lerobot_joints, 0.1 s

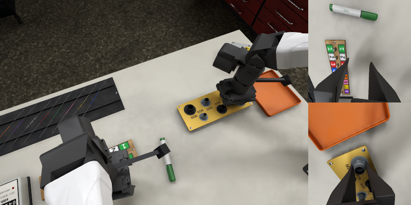R joints 25 20 101 59 90 -44, 364 -193 33, 1 0 -100, -93 35 0, 29. L joints 2 3 106 71 89 72, 332 246 103, 0 -1 -100, -94 34 -1, 51. Camera 241 217 612, 42 -23 -88, -52 -85 -3
{"right_j1.pos": 24.8, "right_j2.pos": 20.1, "right_j3.pos": 101.0, "right_j4.pos": 58.6, "right_j5.pos": 90.1, "right_j6.pos": -44.4, "right_grip.pos": 39, "left_j1.pos": 2.0, "left_j2.pos": 3.3, "left_j3.pos": 105.5, "left_j4.pos": 71.0, "left_j5.pos": 89.3, "left_j6.pos": 72.3, "left_grip.pos": 68}

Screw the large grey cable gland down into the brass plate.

{"right_j1.pos": 22.4, "right_j2.pos": 22.1, "right_j3.pos": 98.2, "right_j4.pos": 59.3, "right_j5.pos": 90.1, "right_j6.pos": -23.0, "right_grip.pos": 26, "left_j1.pos": 2.0, "left_j2.pos": 3.3, "left_j3.pos": 105.5, "left_j4.pos": 71.0, "left_j5.pos": 89.3, "left_j6.pos": 72.3, "left_grip.pos": 68}
